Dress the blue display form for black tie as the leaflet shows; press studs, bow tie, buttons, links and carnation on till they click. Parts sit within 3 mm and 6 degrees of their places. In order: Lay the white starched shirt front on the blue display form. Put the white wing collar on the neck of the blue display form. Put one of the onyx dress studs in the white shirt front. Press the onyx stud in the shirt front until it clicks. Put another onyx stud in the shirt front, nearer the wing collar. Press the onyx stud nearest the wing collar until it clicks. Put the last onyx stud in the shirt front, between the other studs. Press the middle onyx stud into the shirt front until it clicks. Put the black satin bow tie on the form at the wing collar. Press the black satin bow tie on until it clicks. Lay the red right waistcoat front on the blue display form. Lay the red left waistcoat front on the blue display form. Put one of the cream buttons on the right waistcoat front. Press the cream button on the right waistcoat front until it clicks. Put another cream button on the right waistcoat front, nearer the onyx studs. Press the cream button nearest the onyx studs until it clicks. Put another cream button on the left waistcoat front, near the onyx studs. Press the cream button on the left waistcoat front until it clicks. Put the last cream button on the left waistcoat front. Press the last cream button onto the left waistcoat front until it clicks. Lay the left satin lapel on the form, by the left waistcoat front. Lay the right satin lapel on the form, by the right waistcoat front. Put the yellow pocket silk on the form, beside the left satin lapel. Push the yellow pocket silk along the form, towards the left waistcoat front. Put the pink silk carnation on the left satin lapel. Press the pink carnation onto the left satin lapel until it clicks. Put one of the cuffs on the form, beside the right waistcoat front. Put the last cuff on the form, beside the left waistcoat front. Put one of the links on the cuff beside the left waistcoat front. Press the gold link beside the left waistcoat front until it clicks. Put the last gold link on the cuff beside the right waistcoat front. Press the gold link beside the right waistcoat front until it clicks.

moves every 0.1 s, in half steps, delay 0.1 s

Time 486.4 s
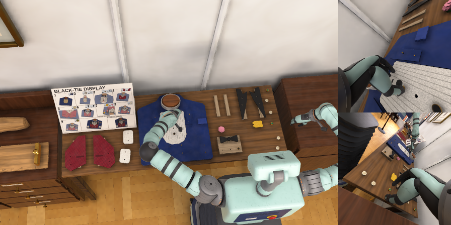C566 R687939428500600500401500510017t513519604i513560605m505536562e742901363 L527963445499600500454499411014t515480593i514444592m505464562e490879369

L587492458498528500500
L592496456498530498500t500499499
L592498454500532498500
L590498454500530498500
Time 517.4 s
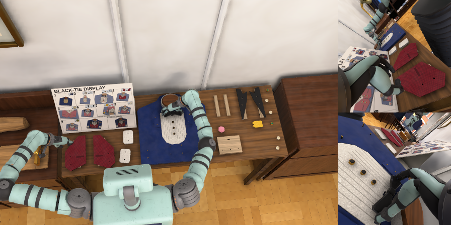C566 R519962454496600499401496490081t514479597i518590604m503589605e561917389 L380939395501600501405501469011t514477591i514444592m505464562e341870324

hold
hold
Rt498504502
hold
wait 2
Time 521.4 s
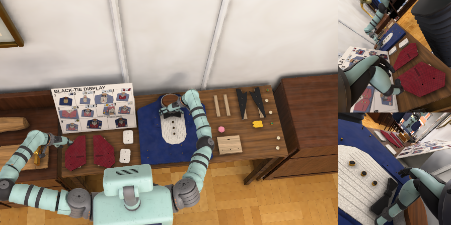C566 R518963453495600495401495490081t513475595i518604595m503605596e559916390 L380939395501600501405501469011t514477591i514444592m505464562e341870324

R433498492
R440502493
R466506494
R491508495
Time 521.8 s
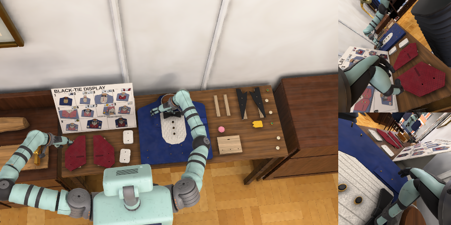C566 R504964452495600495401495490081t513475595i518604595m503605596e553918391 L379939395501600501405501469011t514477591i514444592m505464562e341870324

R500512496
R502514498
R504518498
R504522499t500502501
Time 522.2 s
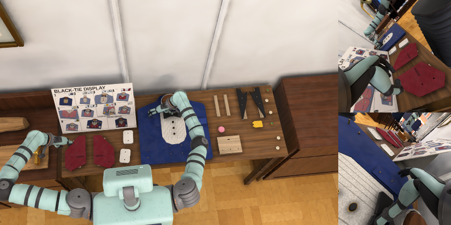C566 R503965452496600495401495490081t513474594i518604595m503605596e552919391 L379939395501600501405501469011t514477591i514444592m505464562e341870324

R504522497
R506522497
Rt500504503 L506496503
Rt500505503
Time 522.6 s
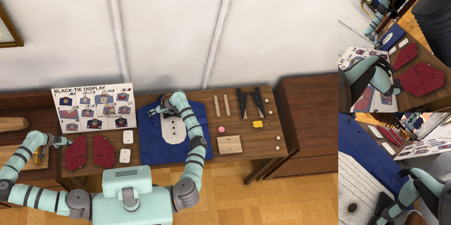C566 R502966452498600496401498490081t513472592i518604595m503605596e551919392 L379939395501600501405501469011t514477591i514444592m505464562e341870324

Rt499506504
hold
R508514497t499507504
R508502497t499507504
R506486497
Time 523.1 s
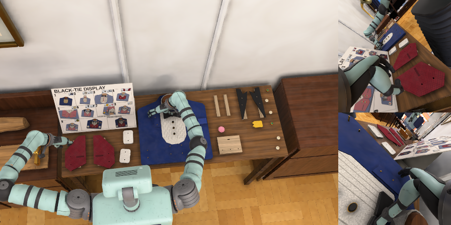C566 R502966452499600496400499490081t513472592i518604595m503605596e551919392 L379939395501600501405501469011t514477591i514444592m505464562e341871324

R501470494497504510500
R492460487497508508500t499503502
R483468478498512504500t500499500
R477482471498516502500t501497499
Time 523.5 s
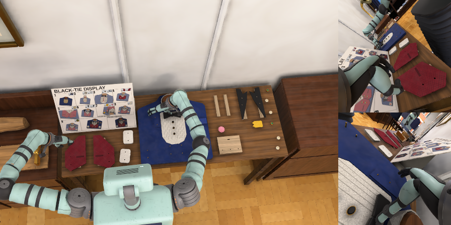C566 R502961451496600494400495494081t512478596i518604595m503605596e555918391 L380939396501600501405501469011t514477591i514444592m505464562e341870324

R481490475498516502500
R486494484496512502500
R493496491498508502500
hold
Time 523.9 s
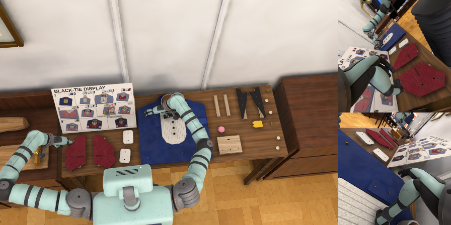C566 R497959446495600493400495505081t513476595i518604595m503605596e559920388 L380939395501600501405501469011t514477591i514444592m505464562e341870324

hold
hold
hold
Lt501502503i499496505
Lt501511511i498486512
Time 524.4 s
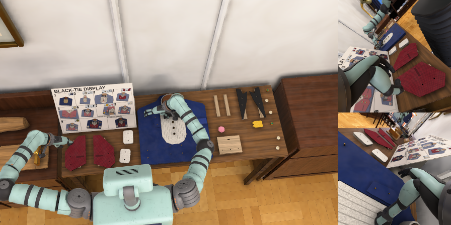C566 R497959446494600493400494506081t513475595i518604595m503605596e559921388 L380939395501600501405501469011t514477591i514444592m505464562e341870324

Lt500523514i498475513
Lt501528510i500475507
Lt499523503i501481500
Lt498512499
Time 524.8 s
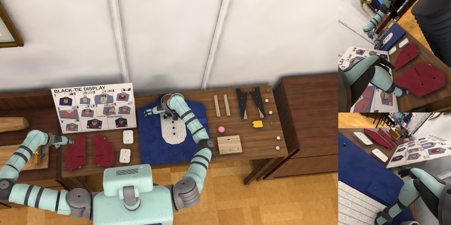C566 R497959446494600493400494506081t513475595i518604595m503605596e559921388 L380939395501600501405501469049t515502605i512417605m505464562e341870324

Lt498506498i500496499
hold
hold
Ri500499501m500499500 Lt500501500
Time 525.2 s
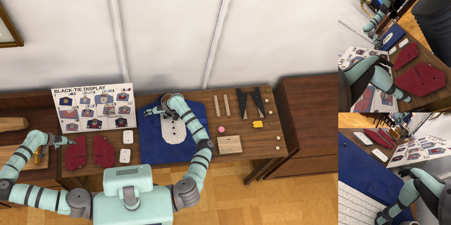C566 R497959446494600493400494506081t513475595i518604595m503605596e559921388 L380939395501600501405501469060t513510603i513411604m505464562e341870324

Rt500502502i499496503m500489503
Rt500506505i497492506m500458500
Rt500511507i496488507m501439481
Rt501512506i497488506m502446467
Rt501509504i498491504
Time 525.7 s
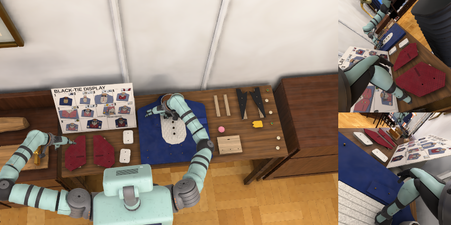C566 R497959446494600493400494506081t513480599i515598600m504566596e559921388 L380939395501600501405501469061t513511603i513411604m505464562e341870324

Rt500505502
Rm501498494
Rm500499495
hold
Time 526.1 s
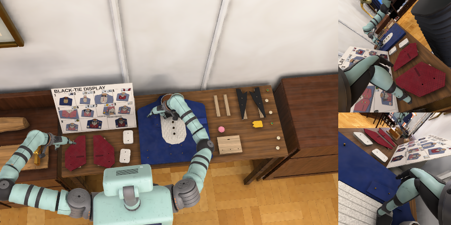C566 R497959446494600493400494506062t514489603i513589604m505537567e559921388 L380939395501600501405501469061t513511603i513411604m505464562e341870324

L509500495498500502500
L524508489492502503500
L540516483483504504500e499522524
L553522476477502507500e498536530
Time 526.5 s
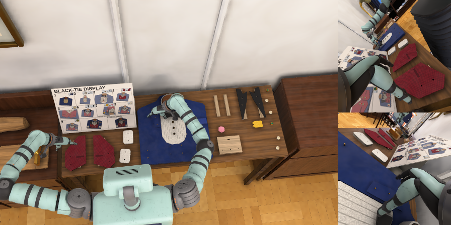C566 R497959446494600493400494506061t513489603i513589604m505536562e559921388 L382940394500600498405499469061t513511603i513411604m505464562e341871325

L562528471475500509500e500542534
Re498502500 L570530468476496511500e502554536
L575530467480490514500e502570531
L574526469484482514500e505580527
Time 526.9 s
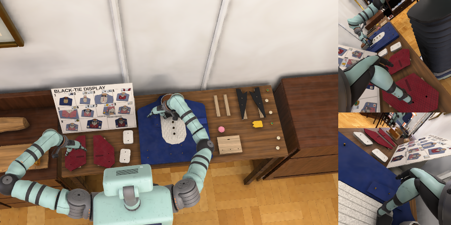C566 R497959446494600493400494506061t513489603i513589604m505536562e559921388 L393946389494598482405489471061t513511603i513411604m505464562e341880332

L571520476490470513500e508590519
L564510486499458510500e509598505
L555500497506446503500e511600489
L541490507513434496500e515600476
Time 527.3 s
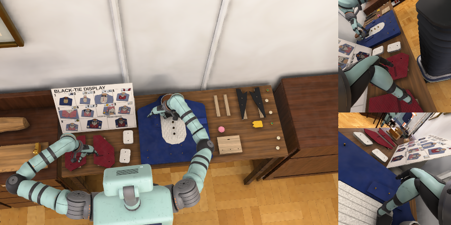C566 R497959446494600493400494506061t513489603i513589604m505536562e559921388 L408952383488595470413476456061t513511603i513411604m505464562e343899335

L525480513515424490500e519596462
L504474519516418484500e520588452
L487470521517418480500e522576450
L476470517517424480500e522564450
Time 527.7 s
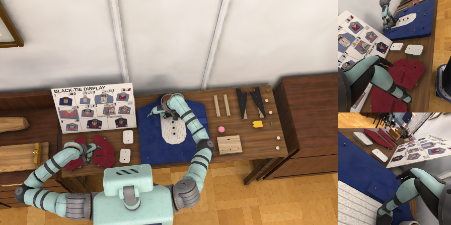C566 R497959446494600493400494506061t513489603i513589604m505536562e559921388 L416949386507597478446485417061t513511603i513411604m505464562e346919327

L468472514514432482500e522552454
L469476508512446483500e519538462
L475482503507462489500e513524475
L488490501505480495500
